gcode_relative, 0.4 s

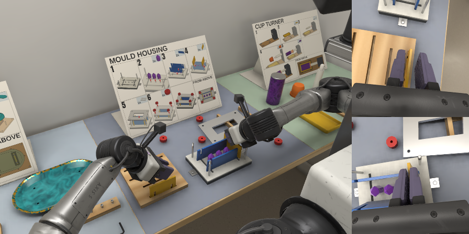R 474 -65 82, 69 0 -72, 0 -100 0, 4. L 442 199 96, 0 -71 -71, -100 0 0, 20. Base. Camera -74 454 693, 70 -40 -59, -50 -86 -1

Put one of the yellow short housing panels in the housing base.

T1 G91 G1 X0.6 Y-0.3 Z-7.3 A0.0 B0.0 C0.0 S0.0
